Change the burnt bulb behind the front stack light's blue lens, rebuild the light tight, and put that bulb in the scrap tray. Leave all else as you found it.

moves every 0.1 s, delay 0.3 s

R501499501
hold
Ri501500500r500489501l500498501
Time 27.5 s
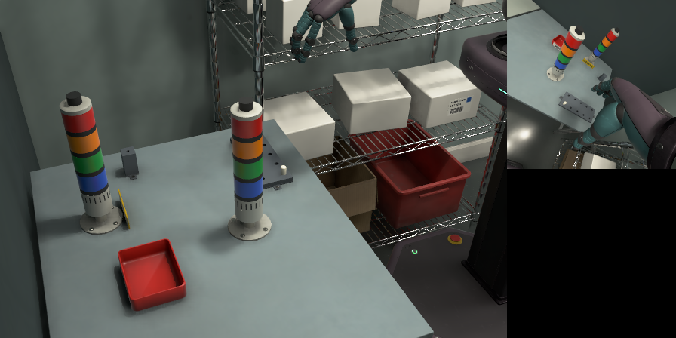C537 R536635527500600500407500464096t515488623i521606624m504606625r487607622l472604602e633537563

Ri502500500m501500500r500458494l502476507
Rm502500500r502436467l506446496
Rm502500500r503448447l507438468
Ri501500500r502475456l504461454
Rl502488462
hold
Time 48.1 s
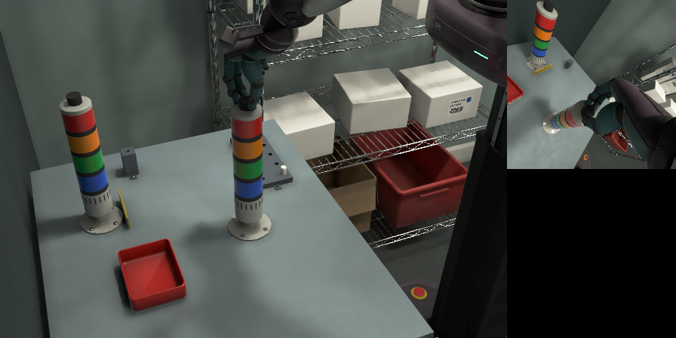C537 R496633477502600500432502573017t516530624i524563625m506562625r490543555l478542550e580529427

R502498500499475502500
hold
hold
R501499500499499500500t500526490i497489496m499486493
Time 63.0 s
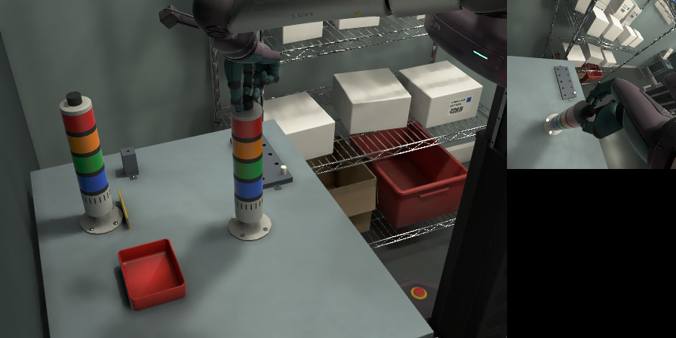C537 R496632476498600500548501588034t515522624i524572625m506571625r490540566l479539560e569557420

R501499503498570499500e452464553
R500499503498570499500e459452558
R500498503499570499500e470457551
R501498502499570500500
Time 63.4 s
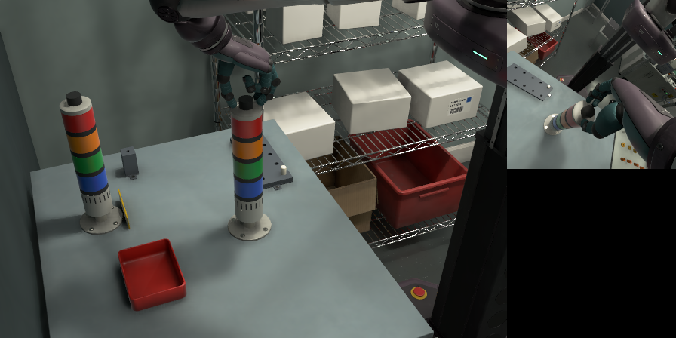C537 R496633476499600501596501528034t515522624i524572625m506571625r490540566l479539560e551558431

R501498501499570500500
R501498501498569500500
R501499501498569500500
R501499502499569500500
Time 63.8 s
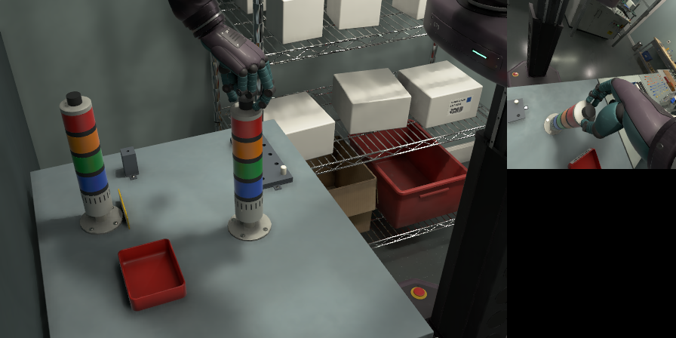C537 R496632477499600501587501450034t515522624i524572625m506571625r490540566l479539560e540545447

R501499502499570500500
R501499501499569500500e521478490
R501499501500569501500
R501499502500569501500
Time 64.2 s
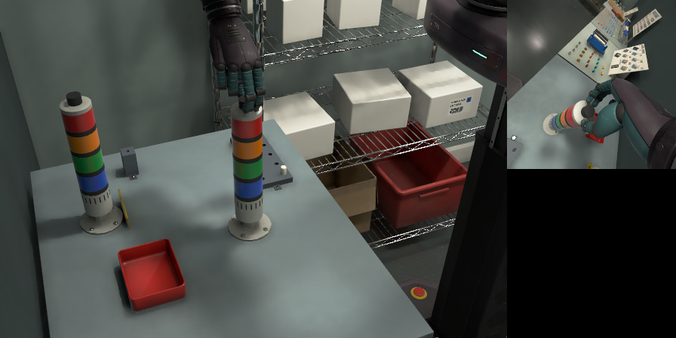C537 R496632477500600501525501403034t515522624i524572625m506571625r490540566l479539560e540537451

R502499502500569501500e540480474
R502499502500569500500
R502499502500569500500
R502499502500569500500e554486472
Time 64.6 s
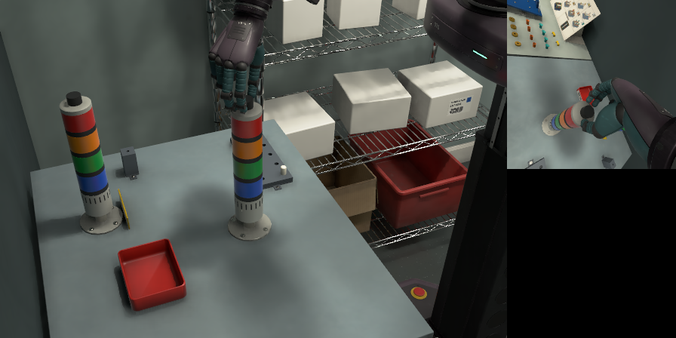C537 R496632476500600500448500414034t515522624i524572625m506571625r490540566l479539560e549530447

R503499502501566501500
R502500502501561501500
R502500502501557501500
R499499501501554501500
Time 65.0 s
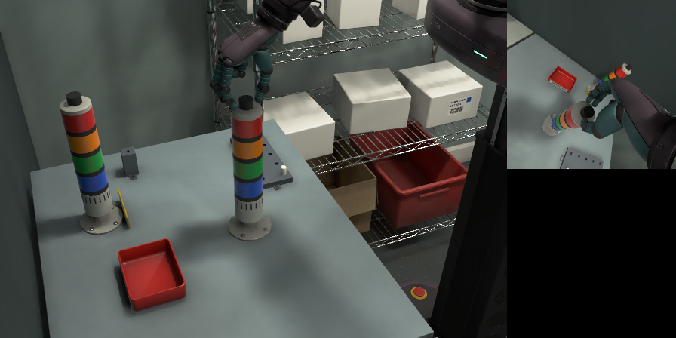C537 R496632477501600499403501477034t515522624i524572625m506571625r490540566l479539560e564524439

R498497501501553501500e486462552
R498496500501554501500
R501497500501559500500
R504499498500564498500e474508511
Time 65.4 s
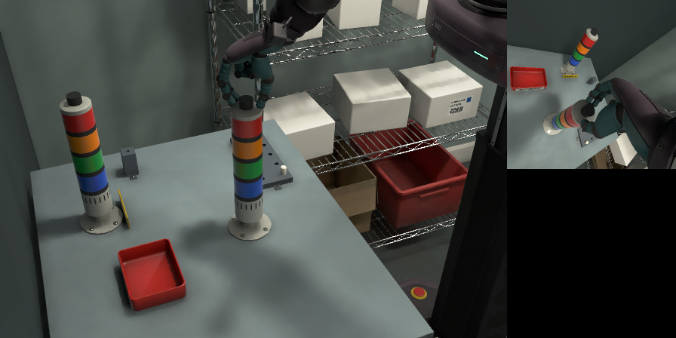C537 R496633477500600499409500542034t515522624i524572625m506571625r490540566l479539560e572514443

R503500498500567498500t500501500e470517505
R503500499499568498500
R502500500499568499500
R501500500499568499500
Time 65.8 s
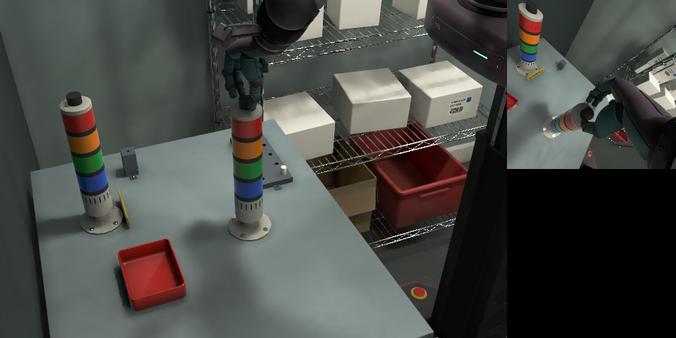C537 R496632477498600500448499586034t515522624i524572625m506571625r490540566l479539560e566510452

R501500500499568499500
R500500500499565499500
R500499500499557499500e467522518
R499499501499544499500
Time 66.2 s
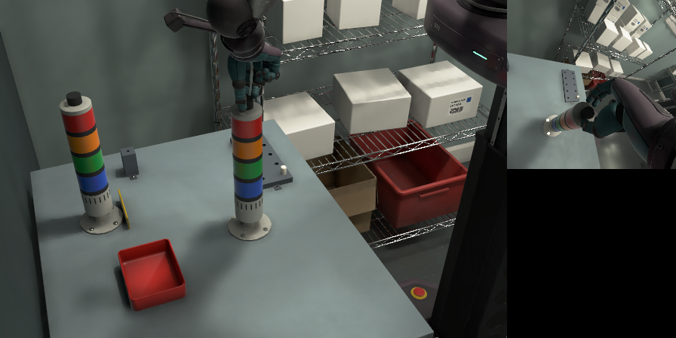C537 R497632477498600500534500594034t515523624i524572625m506571625r490540566l479539560e555517453

R499499502499527499500
hold
hold
hold
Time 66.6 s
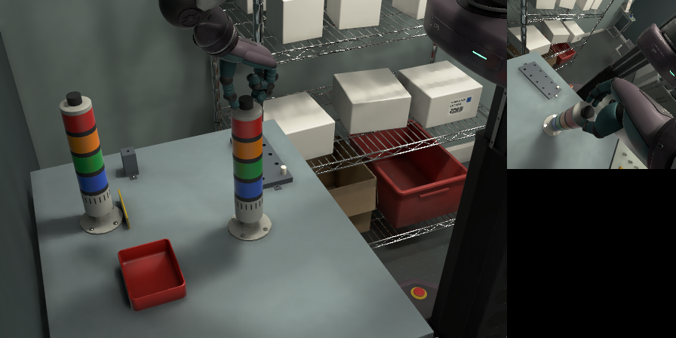C537 R497632477499600501583500556034t515523624i524572625m506571625r490540566l479539560e545525457

hold
R501500500t500509500i500491500m500491500
Rt500503500i500499500m500499500
Rt500510498i499495499m500495499r500500498l500501498
R501500501500498500500t500499500i500495500m500495500r500499500l500501500
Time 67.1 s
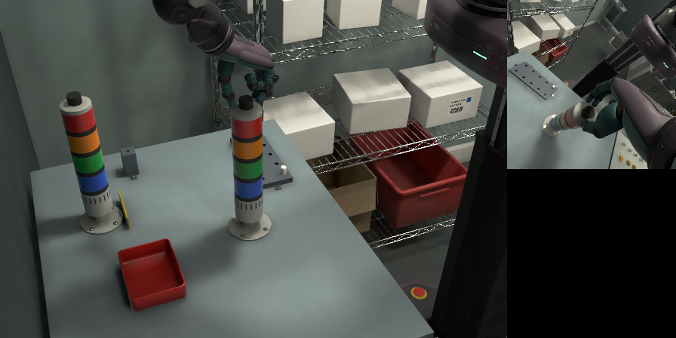C537 R496632477500600500586500551034t515523624i524572625m506571625r490540566l479539560e543526459

R501500501500496500500i500496500m500496500r500500501
R502500501500492500500i500497501m500496501r500500501l500500501
R501499501500485500500t500503500i500499500m500499500
R501499501500477500500t500512497i499495498m500495498r500500498l500500498
